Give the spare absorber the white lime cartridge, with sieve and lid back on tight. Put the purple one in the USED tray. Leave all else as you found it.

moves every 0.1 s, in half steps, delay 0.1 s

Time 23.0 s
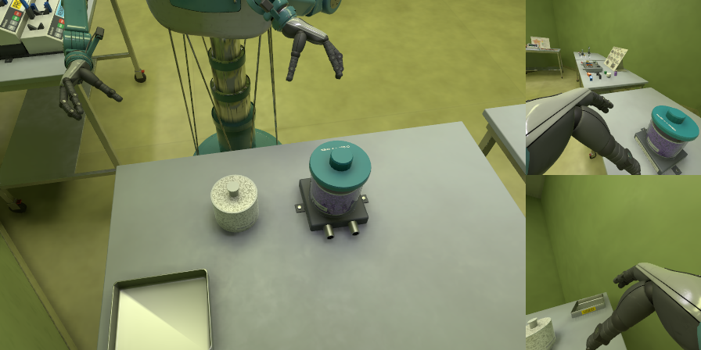C553 R399656423569542441453463420096t515488623i521606624m504606625e361635539 L527649436505568427400501495096t515512623i521394624m504394625e541645521

hold
Rm500498500
Ri498500500m500481499
Ri496500500m500456485
Ri495500500m501445462
Rm502460457
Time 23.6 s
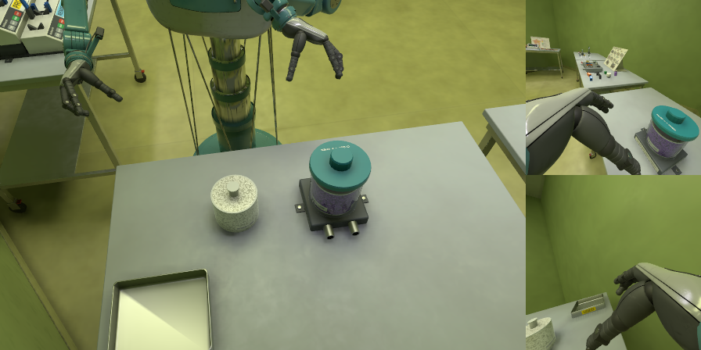C553 R399656423569542441453463420085t515488623i518605624m504572617e361635539 L527649436505568427400501495096t515512623i521394624m504394625e541645521

Ri498500500m502483469
Rm501496487
Rm500498493
Rm500500495
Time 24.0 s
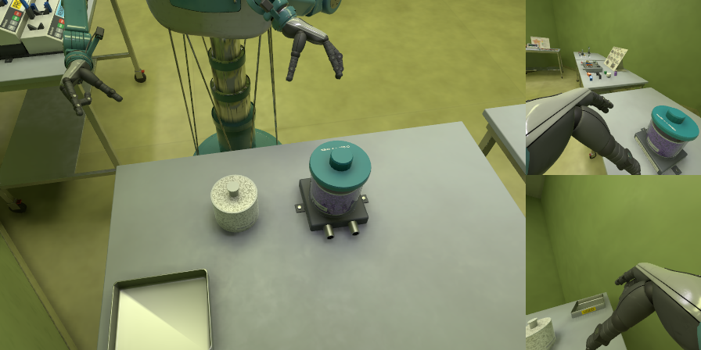C553 R399656423569542441453463420072t515488623i516605624m506544578e361635539 L527649436505568427400501495096t515512623i521394624m504394625e541645521

Rm500500497 Lm500502500
Li498500500m500519499
Li496500500m500544485
Li495500500m501555462
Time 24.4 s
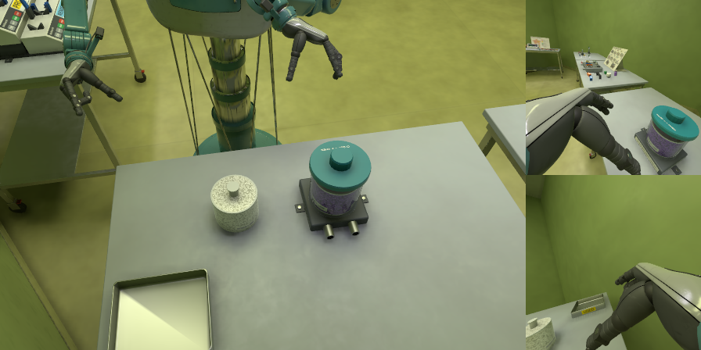C553 R399656423569542441453463420072t515488623i516605624m506544574e361635539 L527649436505568427400501495091t515512623i519395624m504417622e541645521

Lm502540457
Li498500500m502517469
Lm501504487
Lm500501493
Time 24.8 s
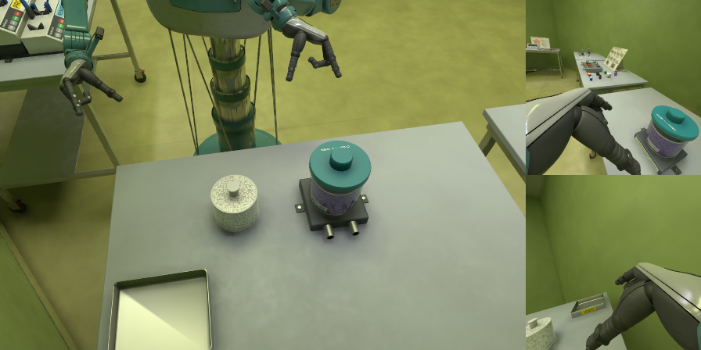C553 R399656423569542441453463420072t515488623i516605624m506544574e361635539 L527649436505568427400501495072t515512623i516395624m506456579e541645521

Li500501500
R502498500504500502500t500506501i500495501 L498500500496500500500t500494501i500506501m500500497
R504496498508502506500t500511501i500489501 L494500498492502499500t500489501i499511501
R510490497517504515500t500512501i500488501 L486500497482502501500t500488501i500514501e499494522
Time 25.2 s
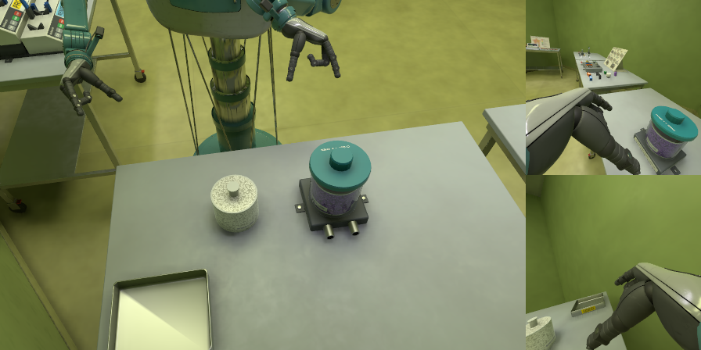C553 R399656423568544441454464419066t515491624i516602625m506544574e360634539 L527649435505567426400501495066t515509624i516399625m506456575e541645521

R516486497526506526500t500513500i500487500 L480500495468504500500t500487500i500514500e496492536
R522482495538508536500t500503500i500497500 L474500492454506501500t500488500i500513500e508488539
R526480494549510545500t500512500i500488500m500500498 L471502490442510502500t500487500i500512500
R531476490557508552500t500505500i500496500m500500499 L469504486434518504500t500487500i500512500
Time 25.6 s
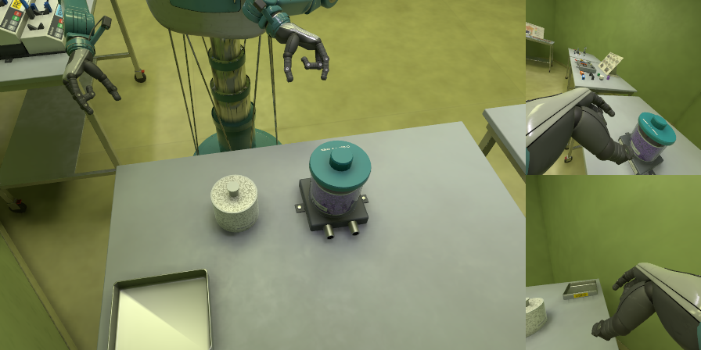C553 R402654422553569451456472414048t515503624i516589625m506544574e359634536 L522648433502545411400500498041t515493624i515417625m506456575e541644527

R535478490559506556500t500510500i500490500 L467506484426526503500t500489500i500505500
R539478490557504556500t499500500i500501500m500500501 L467506484422534505500t500491500i500505500
R549476489553496553500t500499500 L467506482419544507500t500498499i500506499m500500499e548496439
R555476489543486547500 L467506478422552505500t500502500i500501500m500500499e543498417
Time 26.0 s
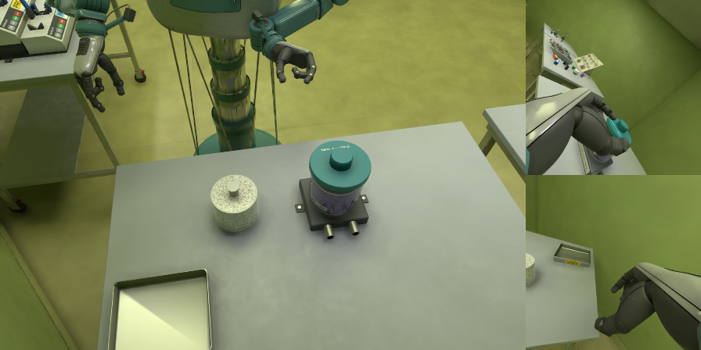C553 R409650421519597483460491409037t515511625i516582625m506544574e364633509 L514647430481493402402503518024t515480624i515426625m506456574e550641526

R557482492526480532500 L470504474426562501500t500501500i499500500m500500501e536498402
R548496495511478515500 L470502474432570496500t501487498i501511498m500500499e529496396
R530510498504482504500 L470498472441576490500t500499500i500500501m500500501e523488391
R514516499500490500500 L470496470451580481500t500497500i500502500m500499500
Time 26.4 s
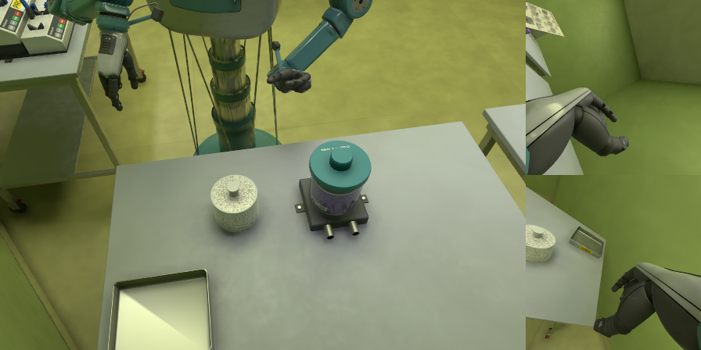C553 R420648420500600500476500403040t515509624i516584625m506544574e375628489 L505646425437447444424527559015t516474623i516433625m506457574e559640500

R504512498 L468492468464582472500t499504501i499495501m500500501
L466490470476582460500
L464488470487578447500
L460486469500570436500
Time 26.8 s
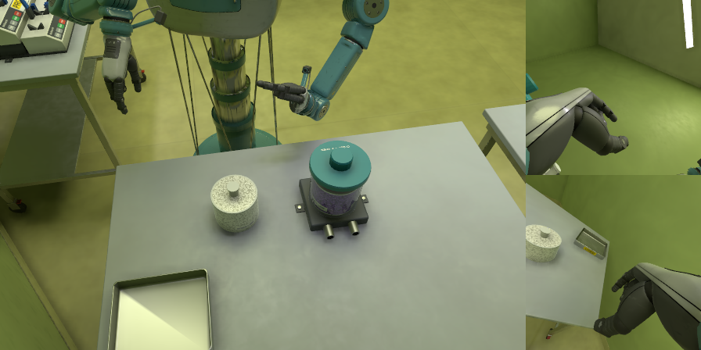C553 R420649420500600500477500403040t515509624i516584625m506544574e375629489 L497645422409458495471553580020t515478624i515429626m506456575e563634484

L456484471511556427500
L452484475521538419500
L447484479530518414500
L447486481531498416500
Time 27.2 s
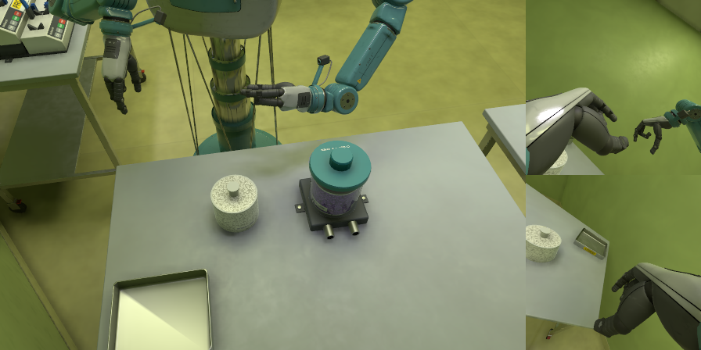C553 R420649420500600500477500403040t515509624i516584625m506544574e375629489 L488644417404509528529542586021t515478624i515428626m506456575e574616469

L451488483527478428500
L453490485522466437500
L453494489518458445500
L453498487513452453500
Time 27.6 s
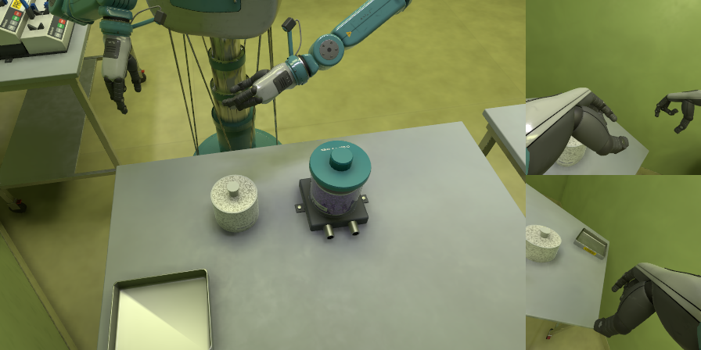C553 R420649420500600500477500403040t515509624i516584625m506544574e375629489 L478644412416550519527509596021t515478624i515428626m506456575e581598464

L456506491508454462500
L465510490504460474500
L476514492501470482500
L488514497501480490500
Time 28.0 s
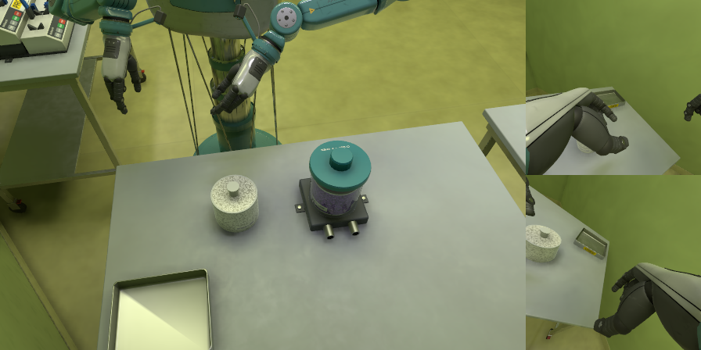C553 R420649420500600500477500403040t515509624i516584625m506544574e375629489 L470646409427568498497500600021t515478624i515428626m506456575e574600456

L496510500500488496500
hold
hold
hold
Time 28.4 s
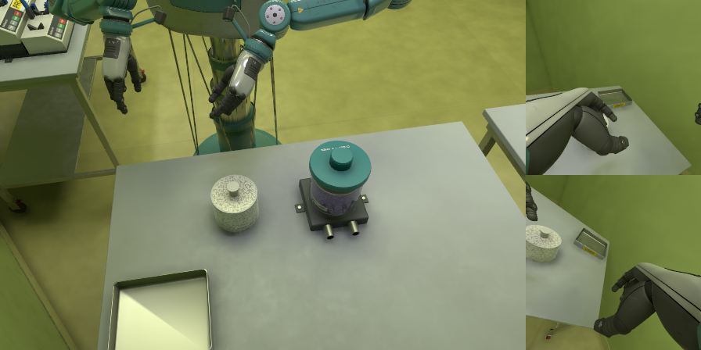C553 R420649420500600500477500403040t515509624i516584625m506544574e375629489 L469647409429571493490500599021t515478624i515428626m506456575e570604455

B502504505
B507512515
B512523529
R506502496 L506502494500500500500 B518535542
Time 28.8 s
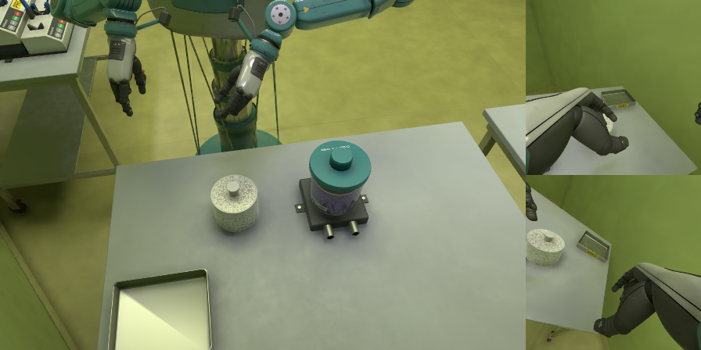C553 R426649416500600499480499402040t515509624i516584625m506544574e377629486 L475647407430571491487500599021t515478624i515428626m506456575e574604455

L506502496 B522544553
B524550561
B526554567
B527556569
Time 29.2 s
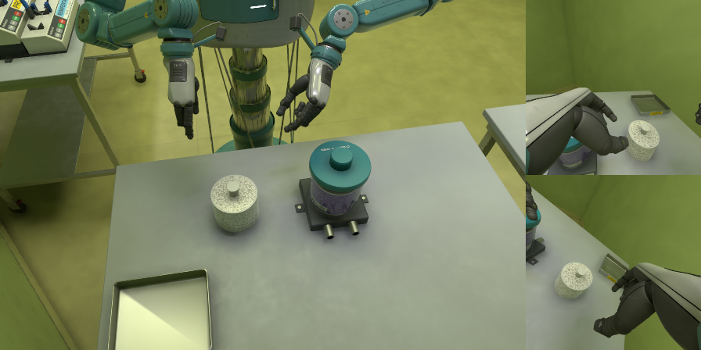C553 R464650397500600500497500400040t515509624i516584625m506544574e401629460 L514647396433571479470500595021t515478624i515428626m506456575e600604460

B527556568
B525553564
B523547558
B519539549
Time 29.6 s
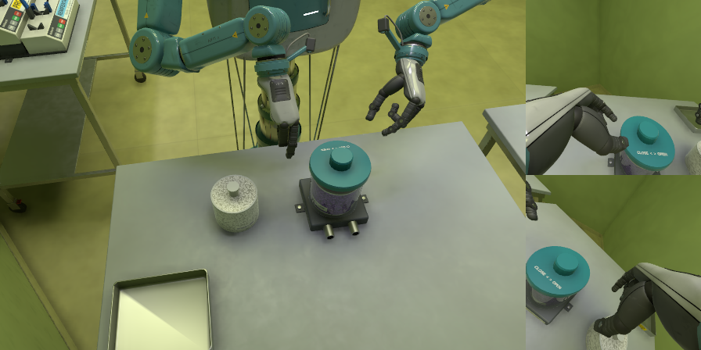C553 R513650384500600500518500402040t515509624i516584625m506544574e439629432 L562647393438571466451500587021t515478624i515428626m506456575e633604474

B515530538
B510520525
B505509511
hold
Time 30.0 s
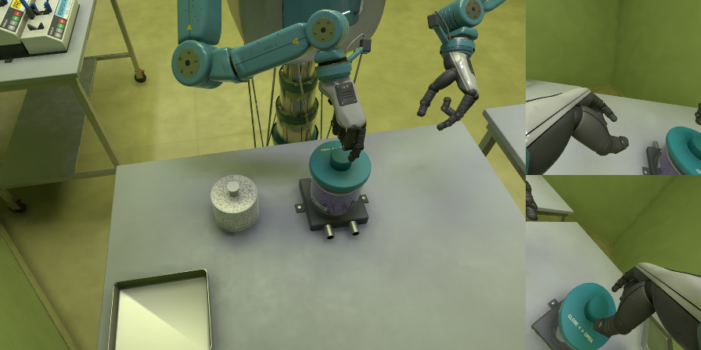C553 R538650381500600500528500404040t515509624i516584625m506544574e463629420 L586647395442571459442500582021t515478624i515428626m506456575e651604485

hold
hold
hold
hold
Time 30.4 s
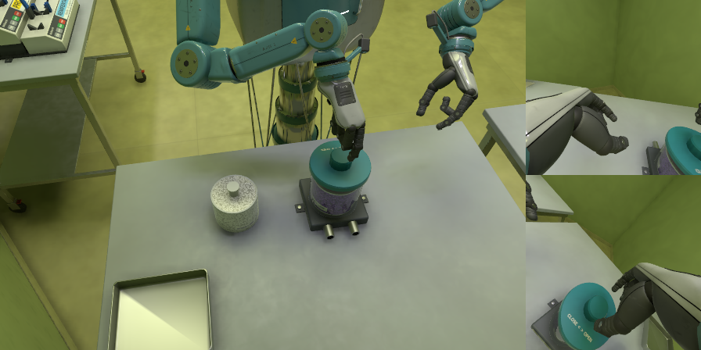C553 R537649381500600500528500404040t515509624i516584625m506544574e463629420 L585647395442571459442500582021t515478624i515428626m506456575e651604485

hold
hold
R500500500500506500500
R500502500500512500500
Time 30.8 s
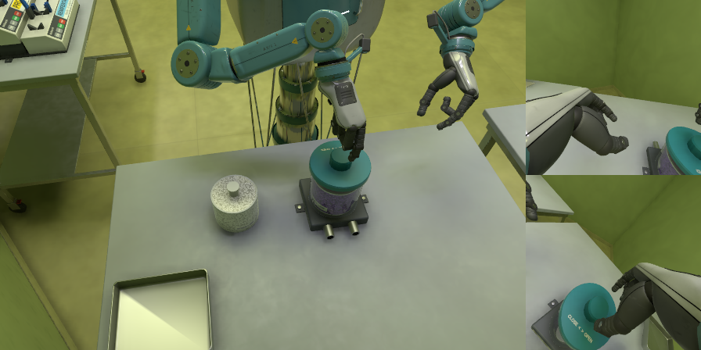C553 R537649381500600500527500404040t515509624i516584625m506544574e463629419 L585647395442571459442500582021t515478624i515428626m506456575e651604485

R500506500500522500500
R500508498500534500500
R502510498500548500500
R502514498500554500500
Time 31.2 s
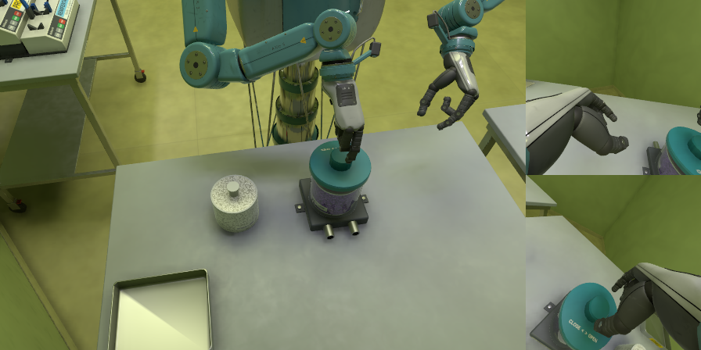C553 R537651381500600500508500400040t515509624i516584625m506544574e468630421 L585647395442571459442500582021t515478624i515428626m506456575e651604485

R500518498500552502500
R498520498500544502500
R500524498500530500500
R500530500500516500500
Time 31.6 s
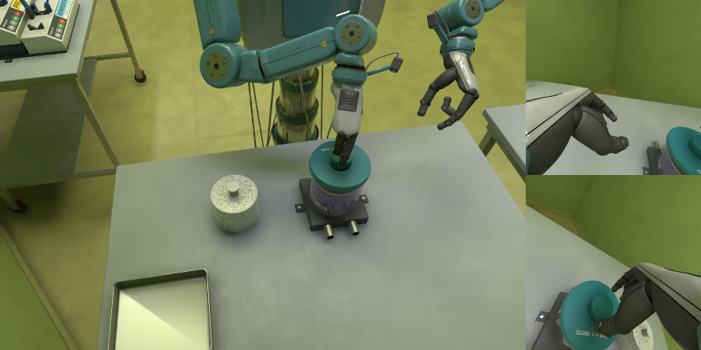C553 R537655380500600500471500404040t515509624i516584625m506544574e479632424 L586647395442571459442500582021t515478624i515428626m506456575e651604485

R500530500500506500500
R500526500500502500500
R500514500
R500506500
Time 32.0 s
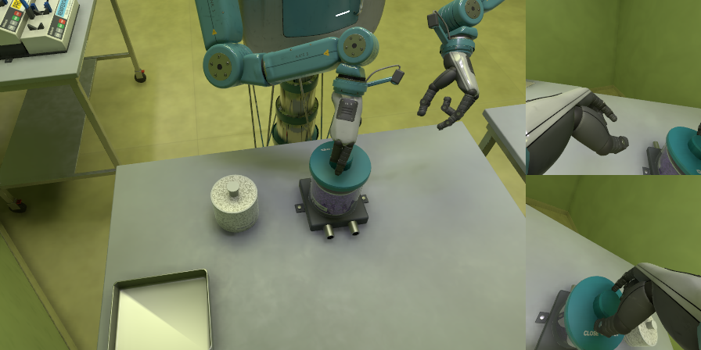C553 R537660380500600500468500405040t515509624i516584625m506544574e479634426 L585647395442571459442500582021t515478624i515428626m506456575e651604485

Re496496494
hold
hold
hold
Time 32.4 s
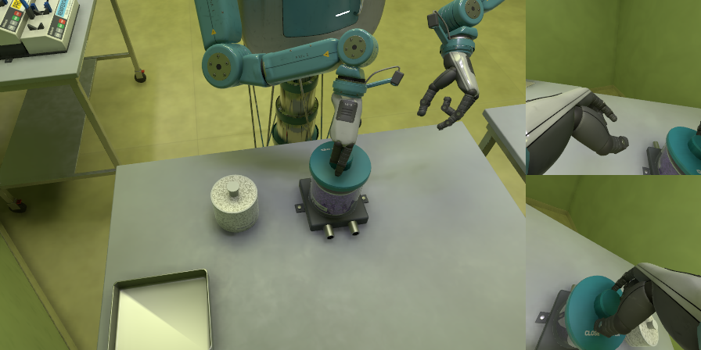C553 R537661380500600500468500405040t515509624i516584625m506544574e478633425 L585647395442571459442500582021t515478624i515428626m506456575e651604485

Rt500505500i500495500
hold
Ri500495500
Rt500504500i500495500
Ri500495500
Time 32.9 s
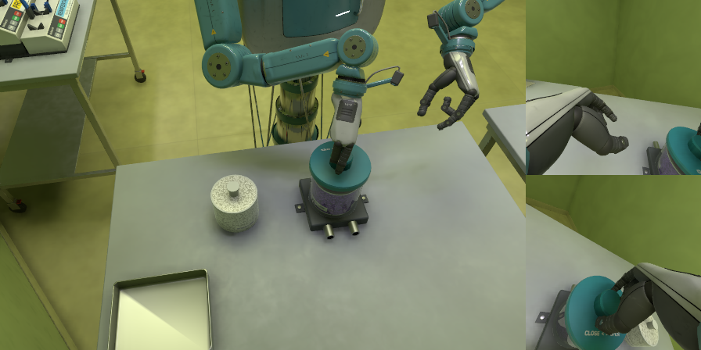C553 R537661380500600500468500405032t515514624i516578625m506544574e478633425 L585647395442571459442500582021t515478624i515428626m506456575e651604485

Rt500503500i499495500
Rt500499500i499495500
Rt501512498i501488498m500500499
Rt502526494i503476493m500500497
Rt503537489i505466488
R500498502500492500500m500500497
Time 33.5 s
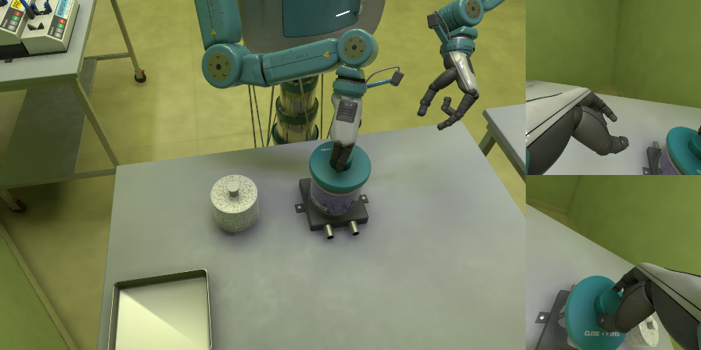C553 R537661380500600500468500405026t515517624i516573625m506544572e478633425 L585647395442571459442500582021t515478624i515428626m506456575e651604485

R500498502500476500500t504537488i504465487m500500497
R502498500500456500500t502536489m500500497
R502498500500436500500m500500497
R502498500500414498500
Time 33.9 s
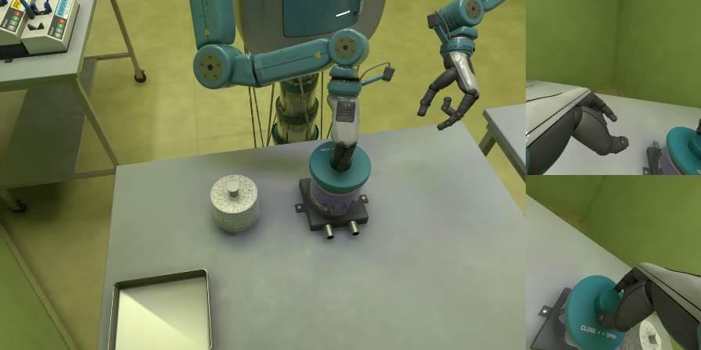C553 R537661380499600500496500400024t521519624i514573625m506544568e470633424 L585647395442571459442500582021t515478624i515428626m506456575e651604485

R504498500500394498500t495535488m500500497e401470476
R504498500500380500500
R502500502500376500500m500500497
R500498502502380498500
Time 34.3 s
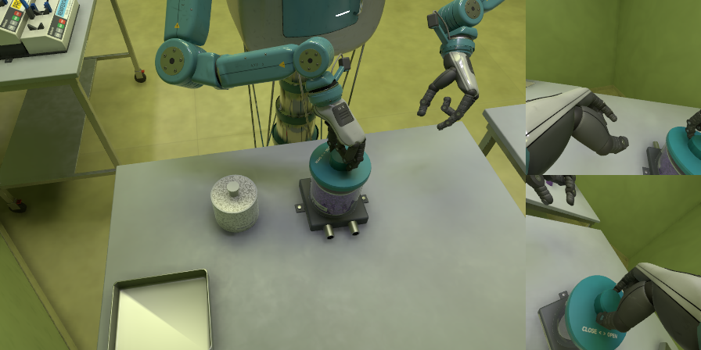C553 R537660381499600500571500430025t516519624i514574625m506544565e452625418 L586647395442571459442500582021t515478624i515428626m506456575e651604485

R498498500502386498500
R498500498500390498500t501535489m500501499
R498500498500394500500
R498498498500394500500
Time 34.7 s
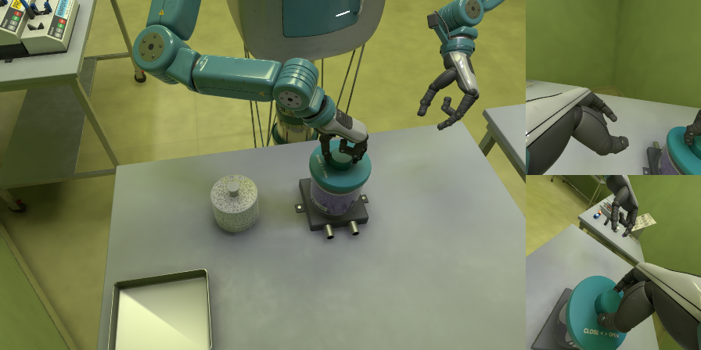C553 R537660381500600500600500493025t515519624i514574625m506544563e448617412 L586647395442571459442500582021t515478624i515428626m506456575e651604485

R500500498502386500500
R500500498500380502500
R500500498500378502500
R500498498500380502500e628444476
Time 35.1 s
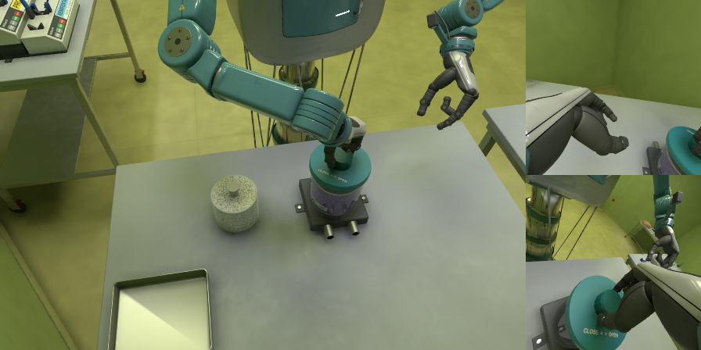C553 R537660381500600499573500569025t515519624i514574625m506545563e463610405 L585647395442571459442500582021t515478624i515428626m506456575e651604485

R500498498502398502500
R500498500500420502500
R500498500500454502500
hold
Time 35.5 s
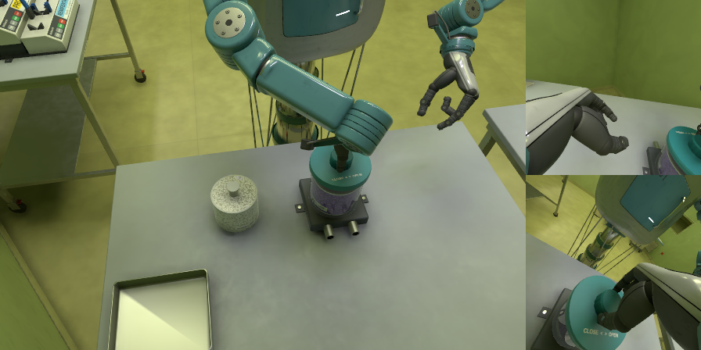C553 R537660381501600500515500599025t515519624i515574625m506545563e486601403 L585647395442571459442500582021t515478624i515428626m506456575e651604485

hold
hold
R500500500500500500500
Rt500535489i506464487
hold
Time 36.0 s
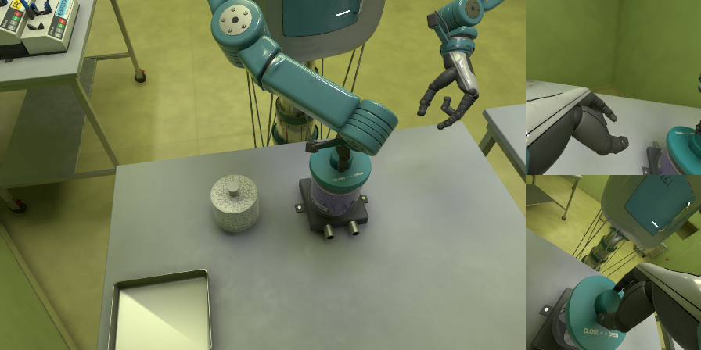C553 R537660381501600500512500599025t515519624i514574625m506545563e488601403 L585647395442571459442500582021t515478624i515428626m506456575e651604485

hold
R502500500500504502500t499522495i504477494
R502498500500508504500t500504500i501496500
R502498500500514502500t500499500i500501500
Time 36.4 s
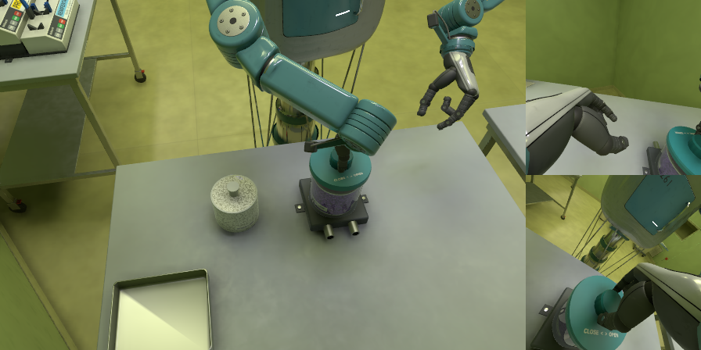C553 R537660381501600500514500599027t515518624i514574625m506545563e487601403 L585647395442571459442500582021t515478624i515428626m506456575e651604485

R502500500500522502500t500499500i499501500
R500500502502538502500t500499500i499501500
R500500502502556502500t500498500i500501500
R498502500500580502500t500493500i500506500m500499503
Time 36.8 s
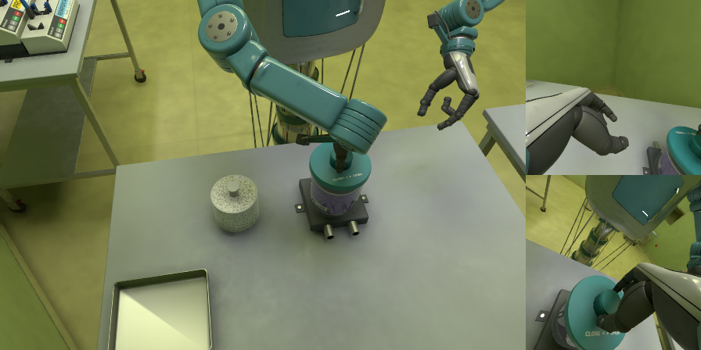C553 R537660381500600500534500594030t515515625i514577625m506545563e483603403 L586647395442571459442500582021t515478624i515428626m506456575e651604485

R498502500500598500500i501505500m500499507e391534513
R498500500500608498500t500497500i501503500m500498507
R500500500500610498500t500501500m500500506
R500500500500608500500m500500504
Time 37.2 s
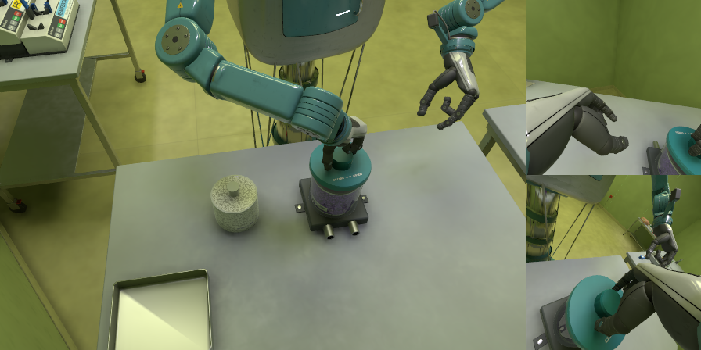C553 R537660381500600499587501549037t515510625i515581626m506543570e462609405 L585647395442571459442500582021t515478624i515428626m506456575e651604485

R500500502502604500500m500501503
R502500502502602498500e458536537
R502500502500604498500t500501500m500500501
R500500500500606500500m500500501
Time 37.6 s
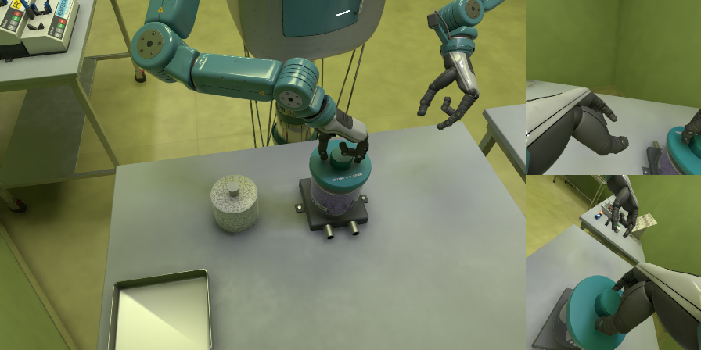C553 R537660381499600500597501476036t515512625i515581626m506544574e448615411 L585647395442571459442500582021t515478624i515428626m506456575e651604485

R500500498498608500500
R500500498498610500500
R500500498500610500500
R500500498500610500500
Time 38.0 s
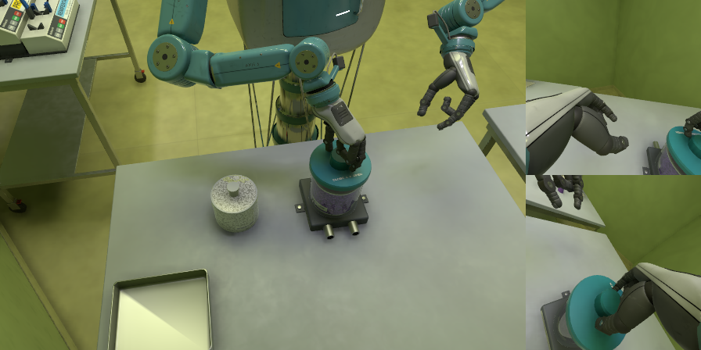C553 R537660381500600500552500414035t515512625i515581626m506544574e452625418 L585647395442571459442500582021t515478624i515428626m506456575e651604485

R500500500500610502500e597526514
R500502502500596502500
R500500500500576502500
R500502502500546502500
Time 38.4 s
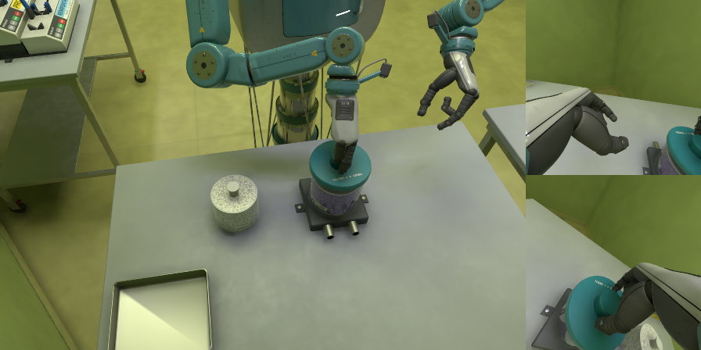C553 R537660381501600500482500402035t515512625i515581626m506544574e470631422 L586647395442571459442500582021t515478624i515428626m506456575e651604485

R500500502500518502500
hold
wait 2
Rt500504500i500496500
Rt500505500i500495500
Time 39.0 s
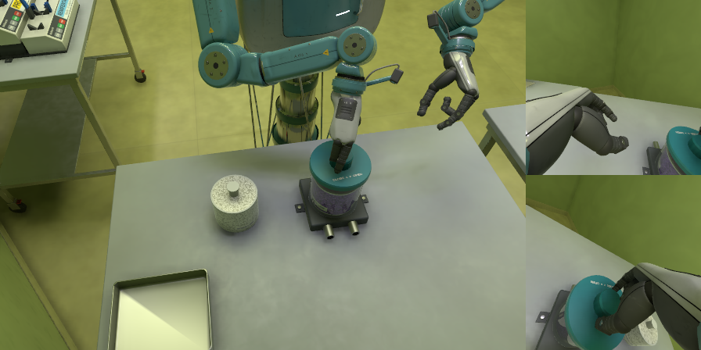C553 R537660381501600500468500405035t515512625i515581626m506544574e477632423 L585647395442571459442500582021t515478624i515428626m506456575e651604485

Ri500495500
Rt500504500i500494500
Rt500504500i500499500
Ri501496499
Rt501517496i502482496m500500498
Rt503530492i504469491m500500497
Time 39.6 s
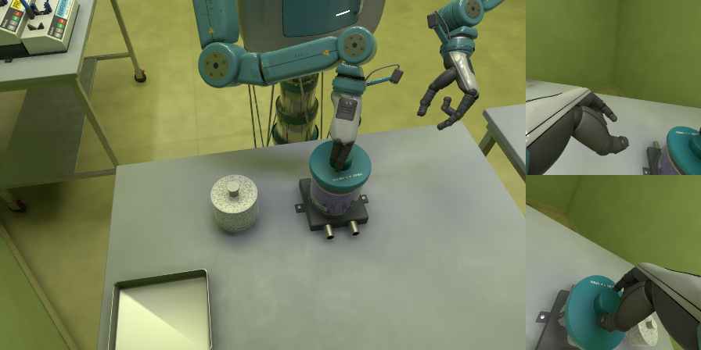C553 R537660381500600500468500405028t515517625i515577625m506544574e477632423 L585647395442571459442500582021t515478624i515428626m506456575e651604485

R502500500500494500500t504535489i505464488m500500497
R502500498500480500500m500500497
R504500498500462500500t504536488i504464487m500500497
R504502498500440500500m500500497e443490484
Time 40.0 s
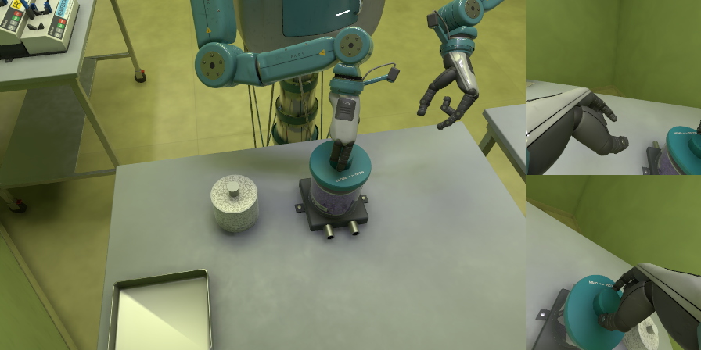C553 R537660381500600500477500403025t513519624i519574625m506544570e475631423 L585647395442571459442500582021t515478624i515428626m506456575e651604485

R506502498500418500500t508536488m500500497
R508500501502396500500t515535488i490467486m500500497
R506500502502382500500t520535488i488468486m500500497
R506500504502376498500t522535488i490467486m500500497e416446473
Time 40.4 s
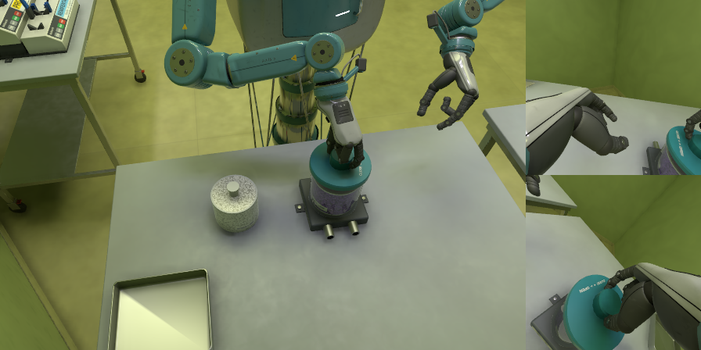C553 R537660380499600500539500408021t504521623i529570625m506544566e460628419 L585647395442571459442500582021t515478624i515428626m506456575e651604485

R502502504502380498500
R500502504502390498500t516538487i501466488m500501498
R502502504502396498500t507538487i505468489
R503502508502398500500
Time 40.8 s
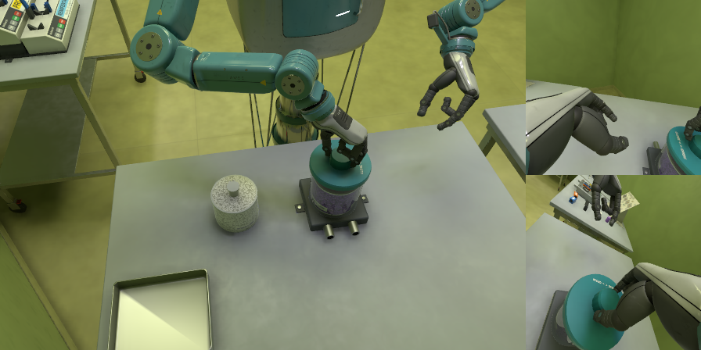C553 R537660379499600499595500467025t524519624i514574625m506544563e447617413 L585647395442571459442500582021t515478624i515428626m506456575e651604485

R503500510502398500500t499536488i506466488
R501502510502392500500
R501502510502384500500
R499502510502378502500t499535488
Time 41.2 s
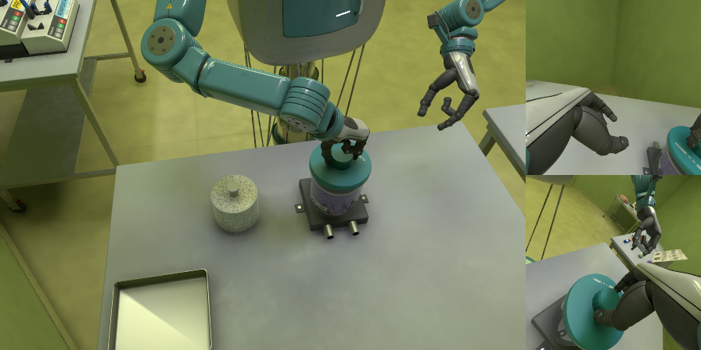C553 R538660379500600499591500541025t523520624i514574625m506545563e455610406 L586647395442571459442500582021t515478624i515428626m506456575e651604485

R497502510502376502500e626454474
R495500508502388502500t498536488i506465488e621450486
R496500506502408504500e606460501
R494500506500436504500
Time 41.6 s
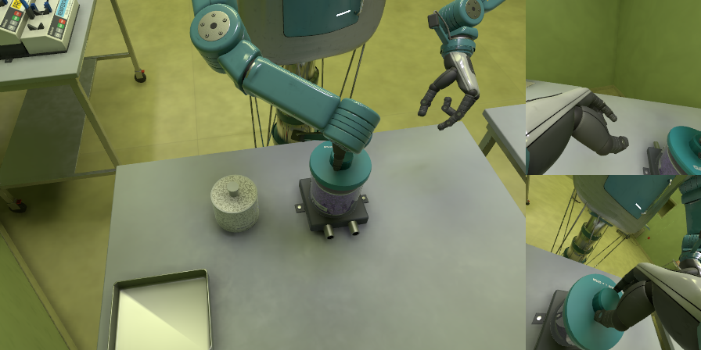C553 R538659380501600500525500597025t521519624i514574625m506545563e484600402 L586647395442571459442500582021t515478624i515428626m506456575e651604485

R494500504500468504500
Rt499536488
hold
hold
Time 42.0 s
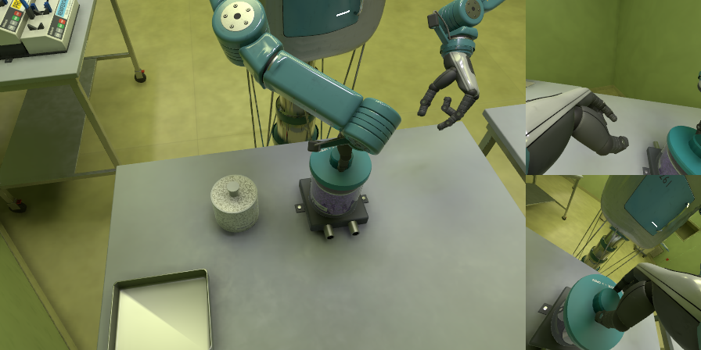C553 R538659380501600500511500599025t519519624i514574625m506545563e489599402 L586647395442571459442500582021t515478624i515428626m506456575e651604485

R500500500500500500500
Rt499536488i506464487
hold
hold
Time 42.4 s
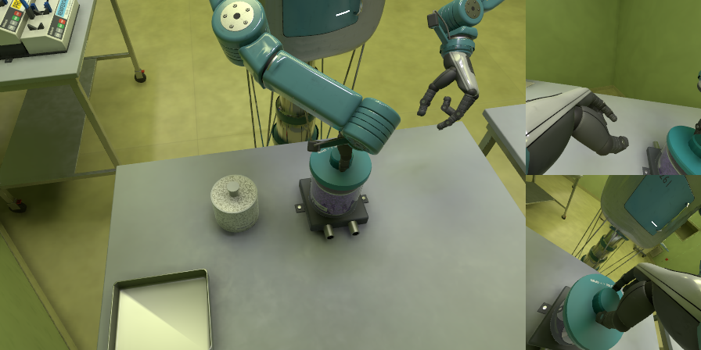C553 R538659380502600500512500599025t516519624i521574626m506545563e489599402 L585647395442571459442500582021t515478624i515428626m506456575e651604485

hold
Rt512535489i493465486
Rt515535489
hold
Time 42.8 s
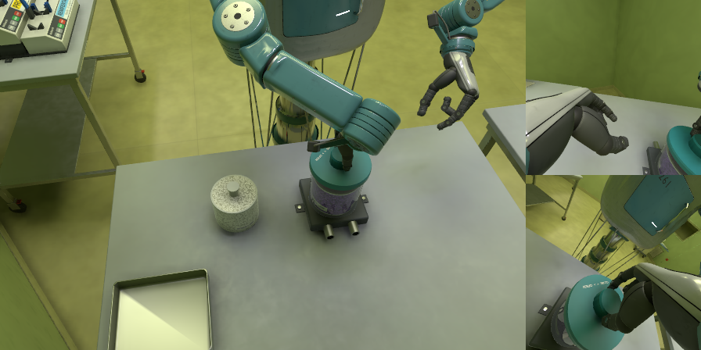C553 R537659381501600500511500599025t512519624i518574625m506545563e489599403 L585647395442571459442500582021t515478624i515428626m506456575e651604485

R502500500t506525494i501475493
R498500500500504502500t494507499i504492499
R494502502502510502500t491501499i506501500
R496502502502514502500t492500499i505501500
